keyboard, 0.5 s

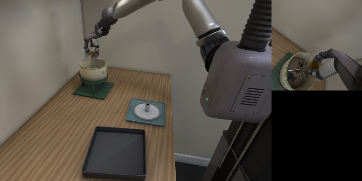R -190 294 800, 2 100 0, -91 2 42, 23, tips 14 21 104, 20 57 105, 5 57 105, -8 34 50. Base. Camera 1359, 4 52 85, 100 -7 0

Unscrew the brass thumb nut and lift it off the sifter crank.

> d1 r2 w1 q56 x15 thumb 1 1 0 index 1 0 1 middle 0 -1 0 ring 0 2 -2
